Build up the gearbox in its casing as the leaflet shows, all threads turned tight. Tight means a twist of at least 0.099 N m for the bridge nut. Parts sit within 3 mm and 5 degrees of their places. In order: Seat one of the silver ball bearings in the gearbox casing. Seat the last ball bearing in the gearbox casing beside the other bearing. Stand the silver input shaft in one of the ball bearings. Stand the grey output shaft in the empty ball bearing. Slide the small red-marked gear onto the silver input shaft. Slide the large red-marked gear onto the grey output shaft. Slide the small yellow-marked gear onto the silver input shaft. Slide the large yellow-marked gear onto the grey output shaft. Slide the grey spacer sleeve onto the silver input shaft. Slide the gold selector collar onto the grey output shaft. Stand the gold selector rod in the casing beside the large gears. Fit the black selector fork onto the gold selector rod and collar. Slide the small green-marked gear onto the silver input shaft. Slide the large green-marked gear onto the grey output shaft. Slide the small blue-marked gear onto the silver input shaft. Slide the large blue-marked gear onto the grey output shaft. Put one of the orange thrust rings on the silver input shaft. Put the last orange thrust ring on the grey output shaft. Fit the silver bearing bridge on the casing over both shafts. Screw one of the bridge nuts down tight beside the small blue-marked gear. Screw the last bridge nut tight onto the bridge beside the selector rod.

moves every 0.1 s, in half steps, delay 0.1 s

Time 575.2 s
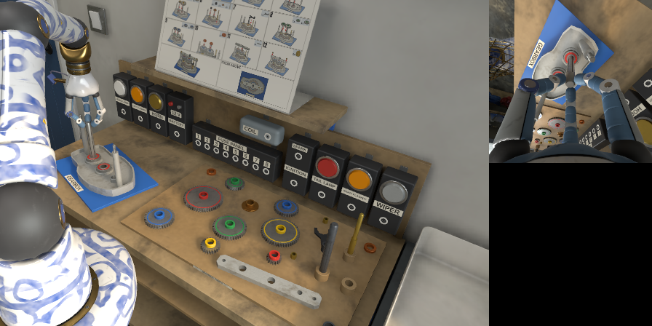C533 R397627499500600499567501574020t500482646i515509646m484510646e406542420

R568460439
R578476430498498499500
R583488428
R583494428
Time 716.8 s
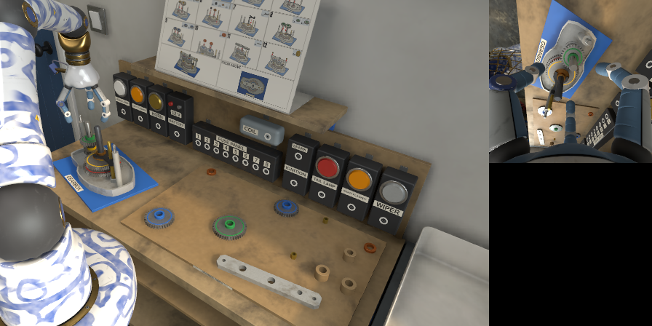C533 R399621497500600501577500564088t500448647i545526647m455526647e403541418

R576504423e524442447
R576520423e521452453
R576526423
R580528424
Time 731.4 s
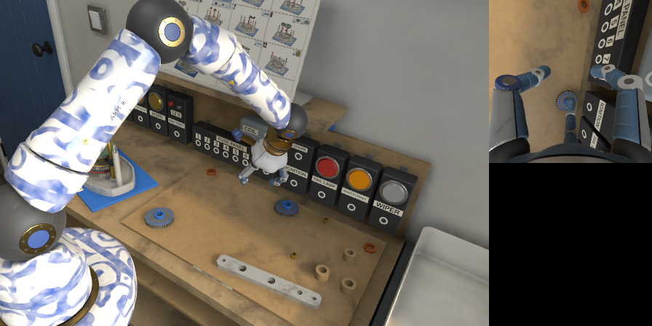C533 R523640457481585549579483559070t500457646i537522647m463522647e475539399

R556536490508500501500
R529530499
R513522501503500499500
R502510501
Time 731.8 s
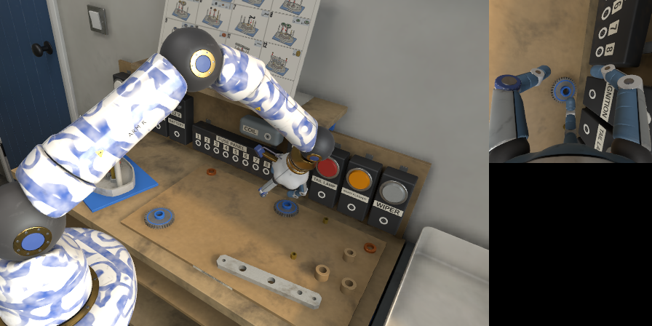C533 R531647456480583552579482559070t500457646i537522647m463522647e482546399

R499502502
R499500502
hold
hold
hold
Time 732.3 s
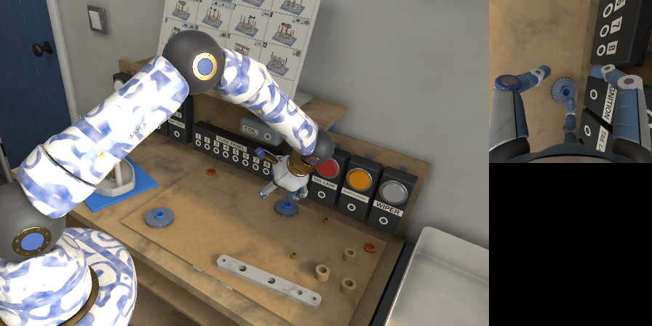C533 R531648456480583553579481559070t500457646i537522647m463522647e483547399

R499512504
R497524507
R497528512
R498528510
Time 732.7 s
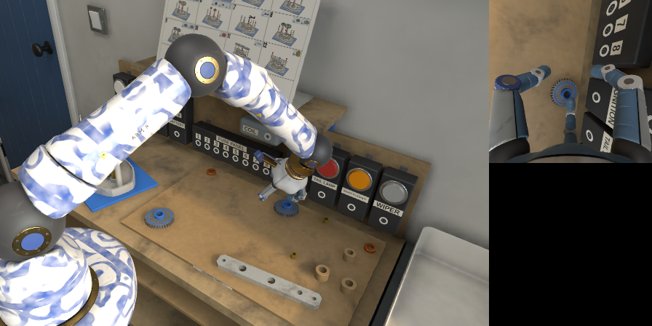C533 R531651457480583553579481559070t500457646i537522647m463522647e483549400

R498526506e502516512
R498522499
R500514500
R501506498
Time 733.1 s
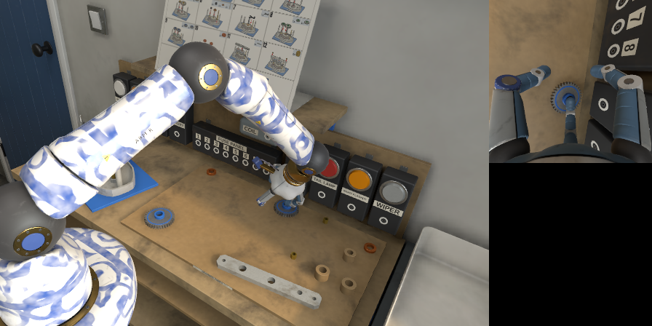C533 R530656458480583553579481559069t500457646i537522647m464522647e484552402

R498504495
R493502491m498500500
R485502479m496499500
R480502468m496498500
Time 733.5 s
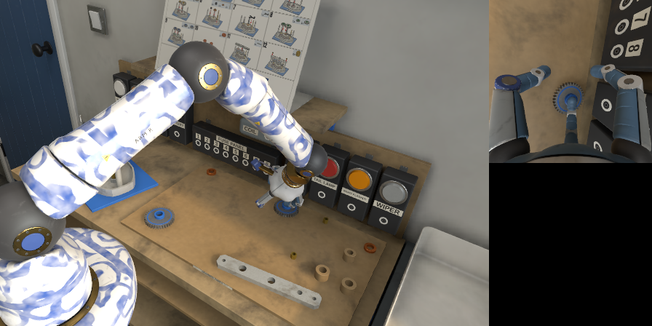C533 R529657456481583553578480559069t500457646i537522647m466524646e484551401

R476500462m495497500
R476500462
R476502462m495495500
R476502462m495495501
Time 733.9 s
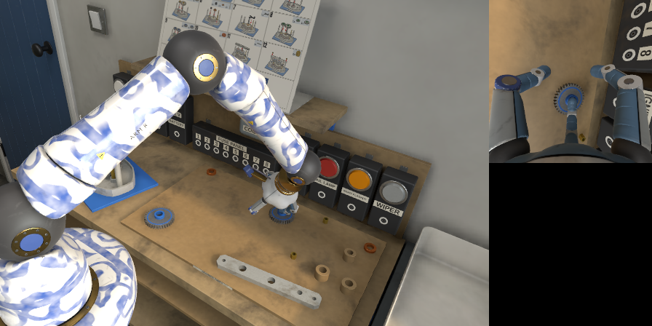C533 R524656448481583553578480559070t500457646i537522647m464524646e483546397

R474502462m495494501
R474502462m494494501
R476502462m494493500
R477502465
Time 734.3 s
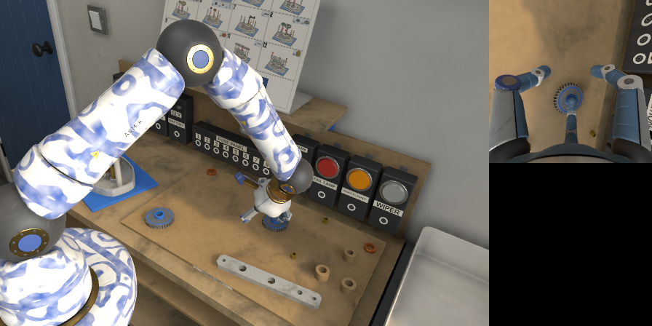C533 R520656441481583553578480559070t500457646i537522647m464523647e482542394

R484504476
R491502485m494495501
R496498494m494496501
R498494499
